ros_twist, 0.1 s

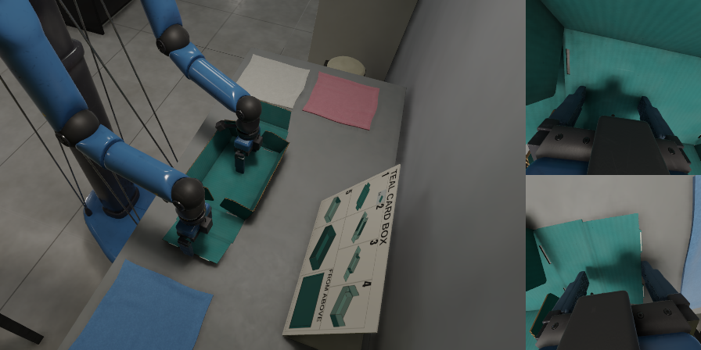R 454 -273 32, 0 4 -100, -7 -100 -4, 94. L 477 53 15, 0 0 -100, -7 -100 0, 94. Base. Camera 721 -658 934, -15 58 -80, 94 33 6

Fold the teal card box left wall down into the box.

right_twist: {linear: {x: 0.005, y: 0.018, z: 0.056}, angular: {x: 0.00, y: 0.00, z: 0.00}}
right_gripper: {position: 0.094}
left_twist: {linear: {x: 0.000, y: 0.000, z: 0.000}, angular: {x: 0.00, y: 0.00, z: 0.00}}
left_gripper: {position: 0.094}
cmd_vel: {linear: {x: 0.000, y: 0.000}, angular: {z: 0.00}}
